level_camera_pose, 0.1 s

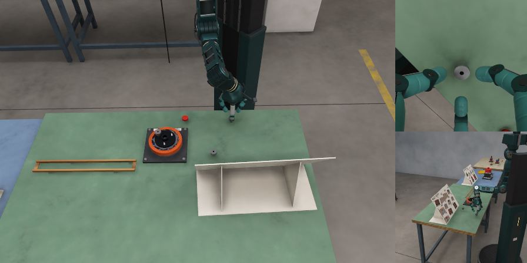R 110 1001 927, 0 100 0, -91 0 -42, 43, tips 0 -29 152, 26 15 152, -26 15 152. Base. Camera 1859, -3 77 64, 100 4 0
R527750482500600500409500458043t500500500i500500500m500500500 B500500500

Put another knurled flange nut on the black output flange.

R527751482500600500409500459043i501500500
